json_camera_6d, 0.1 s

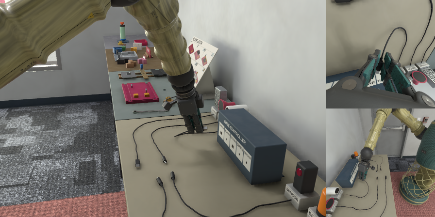R 113 64 1084, 26 76 60, 15 -64 75, 14. Base. Camera 557, -1 -93 -37
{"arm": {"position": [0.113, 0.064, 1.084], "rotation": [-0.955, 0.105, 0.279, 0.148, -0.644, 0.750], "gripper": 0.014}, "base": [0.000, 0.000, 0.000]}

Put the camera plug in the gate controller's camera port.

{"arm": {"position": [0.122, 0.069, 1.091], "rotation": [-0.981, 0.131, 0.143, 0.045, -0.563, 0.825], "gripper": 0.000}, "base": [0.000, 0.000, 0.000]}
